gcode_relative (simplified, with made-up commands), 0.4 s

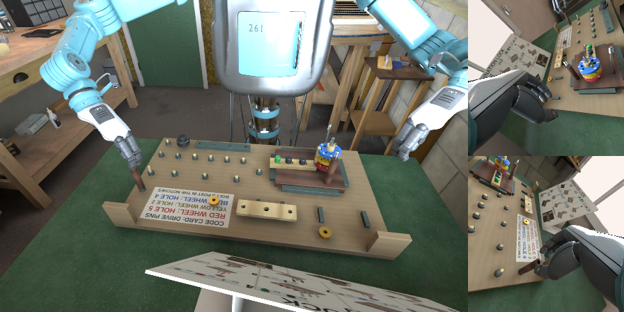R 547 -313 933, 3 5 -100, 58 81 6, 28, tips 15 25 125, 24 68 126, 7 69 125. L 492 312 971, 0 0 -100, -64 77 0, 28, tips 15 -25 125, 24 -68 126, 6 -68 125. Base. Camera 925 5 1306, -74 -12 -66, -14 99 -3

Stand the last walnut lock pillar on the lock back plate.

T1 G91 G1 X1.1 Y0.1 Z-7.2 A0.0 B0.0 C0.0 S28.7
T2 G91 G1 X0.0 Y0.0 Z0.0 A0.0 B0.0 C0.0 S27.5
